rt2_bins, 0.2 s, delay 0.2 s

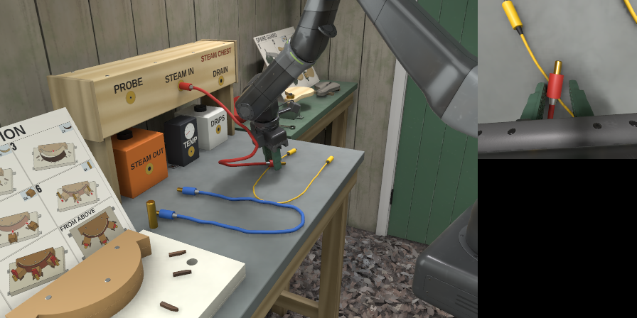R 667 -73 19, 6 -25 -97, -97 23 -12, 32. Base. Camera -48 718 497, 67 -62 -40, -69 -72 -3

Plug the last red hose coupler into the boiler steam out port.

0 128 128 128 128 129 128 255 128 128 128
